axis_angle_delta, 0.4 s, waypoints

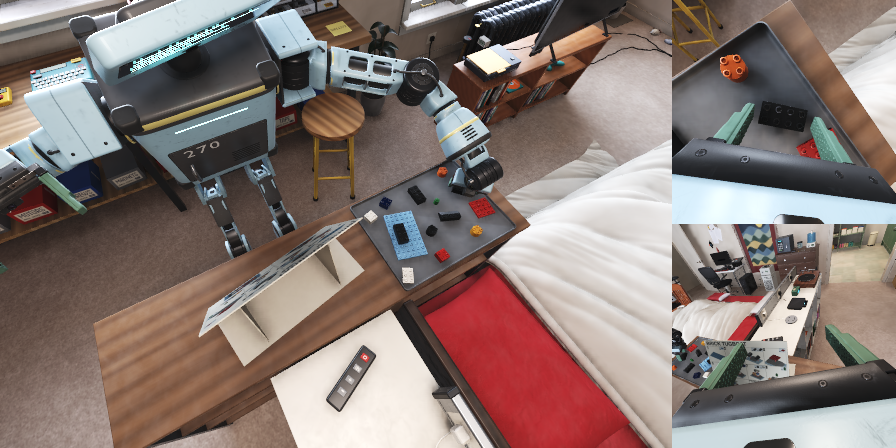R 387 -299 490, 86 39 -34, 42 -91 2, 110. L 444 663 34, -30 34 -89, 75 66 0, 79. Base. Camera 775 -24 896, -42 24 -87, 48 88 1

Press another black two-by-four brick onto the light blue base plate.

right position: 0.0 0.0 0.0
left position: -0.3 0.2 -0.7; rotation: -0.49 -0.87 0.10 0.3
